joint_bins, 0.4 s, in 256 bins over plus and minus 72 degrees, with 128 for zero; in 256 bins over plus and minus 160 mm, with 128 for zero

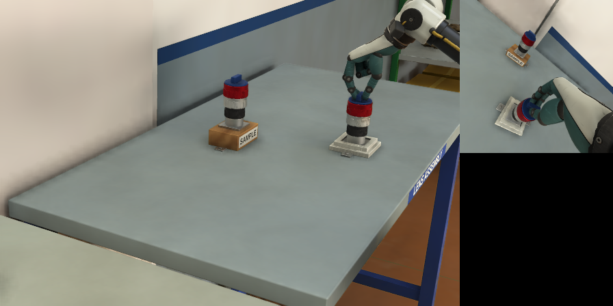R joints 26 35 96 34 -83 4, 539 -419 131, 1 0 -100, 100 0 1, 5, tips 16 37 124, 24 57 125, 6 58 125, -10 43 56, -22 41 51. Torso joints 386. Base. Camera 53 1069 575, 45 -82 -36, -87 -49 4

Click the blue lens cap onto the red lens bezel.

127 127 126 127 131 127 0 127 128 127 128 129 129 128 128 128 128 128 128 128 128 128 128 128 128 128
